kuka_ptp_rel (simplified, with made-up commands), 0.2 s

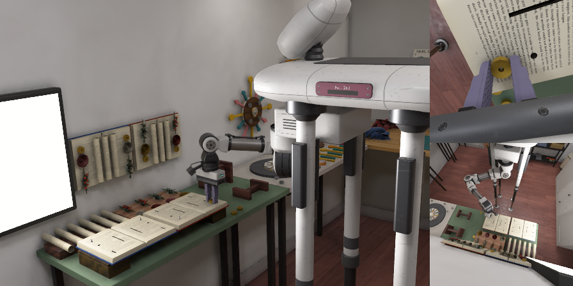R joints 71 80 -86 125 84 -99 147, 632 -60 84, 0 0 -100, 100 -7 0, 23. Torso joints 553. Base. Camera -456 1153 723, 64 -73 -25, -76 -65 -5

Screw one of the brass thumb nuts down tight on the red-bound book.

PTP_REL {A1 0.15, A2 0.12, A3 -0.07, A4 0.12, A5 0.17, A6 0.46, A7 11.91}
GRIP(38.1)
